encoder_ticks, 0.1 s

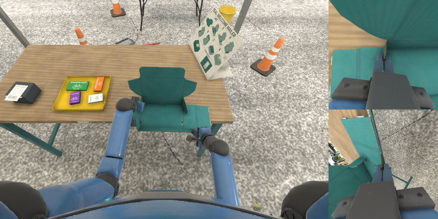R joints 0 -20 115 18 -53 80, 457 -159 838, 67 25 -70, -73 2 -68, 5. L joints -7 8 93 3 -65 -7, 613 140 853, 58 -12 -81, -22 -98 -1, 6. Torso joints 697. Base. Head 0 57. Camera 100 0 1609, 54 0 -84, 0 -100 0
2048,1817,3354,2258,1451,2957,5,1971,2142,3107,2088,1304,1974,6,697,0,0,2048,2047,2701

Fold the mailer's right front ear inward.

2047,1825,3355,2254,1432,2930,0,1971,2143,3104,2088,1307,1973,0,697,0,0,2048,2047,2701
